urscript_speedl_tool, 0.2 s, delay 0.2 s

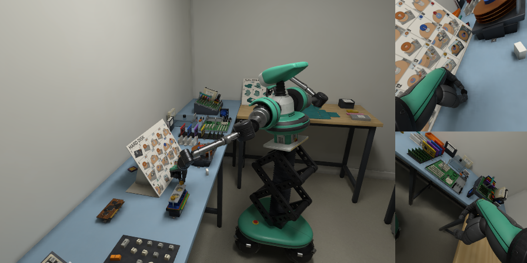R 606 536 2090, 0 100 0, -97 0 25, 15, tips 15 26 124, 16 68 125, 6 44 75, -10 40 66, -21 39 60. L -103 746 1158, 1 100 0, 51 -1 -86, 3, tips 15 -35 125, 15 -63 127, 6 -44 75, -10 -40 66, -21 -39 59. Base. Camera 762, -1 37 93, 100 2 0

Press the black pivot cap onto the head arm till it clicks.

speedl(in_tool([0.000, 0.000, 0.000, 0.00, 0.00, 0.00]), a=5) # right
rq_move(217) # right
set_thumb([0.000, 0.000, 0.000]) # right
set_index([0.000, 0.000, 0.000]) # right
set_middle([0.000, 0.000, 0.000]) # right
set_ring([0.000, 0.000, 0.000]) # right
set_little([0.000, 0.000, 0.000]) # right
speedl(in_tool([0.000, 0.000, 0.000, 0.00, 0.00, 0.00]), a=5) # left
rq_move(255) # left
set_thumb([0.005, -0.009, 0.001]) # left
set_index([0.000, 0.000, 0.000]) # left
set_middle([0.000, -0.001, -0.008]) # left
set_ring([0.000, 0.000, -0.008]) # left
set_little([0.000, 0.000, -0.007]) # left
set_base([0.000, 0.000, 0.00])
